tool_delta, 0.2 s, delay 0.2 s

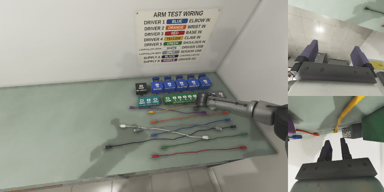R 472 600 418, 81 52 26, -30 -1 95, 27. L -386 252 10, 0 100 0, 98 0 17, 94. Base. Head -10 52. Camera 1470, 0 79 62, 100 0 0

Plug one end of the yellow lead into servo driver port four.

R497501530518515512497 L500500500 B500500500 E500500
